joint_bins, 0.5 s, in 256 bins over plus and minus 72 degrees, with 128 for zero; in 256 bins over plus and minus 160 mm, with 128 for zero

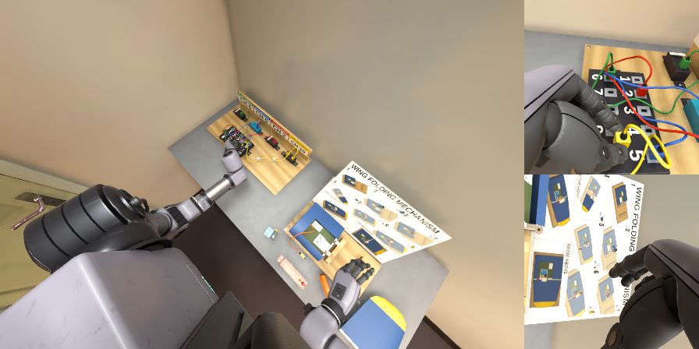R joints -40 17 137 153 31 161, 343 -266 205, 60 -62 -51, 78 60 17, 96, tips 15 -12 123, 26 105 124, 5 106 125, -16 106 122, -40 102 103. L joints -8 12 88 -31 -58 136, 444 458 75, 67 2 -75, 22 -96 17, 1, tips 15 -35 125, 21 -56 126, 5 -45 64, -12 -43 56, -28 -40 51. Torso joints 716. Base. Head 46 69. Camera 199 40 873, 25 26 -93, 72 -70 0

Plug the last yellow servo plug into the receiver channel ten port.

128 128 128 128 128 128 255 128 128 128 128 128 128 128 128 128 128 128 128 128 128 128 129 127 122 126 132 131 0 128 128 128 128 128 128 128 128 128 128 128 128 128 128 128 128 128 128 128 128 128
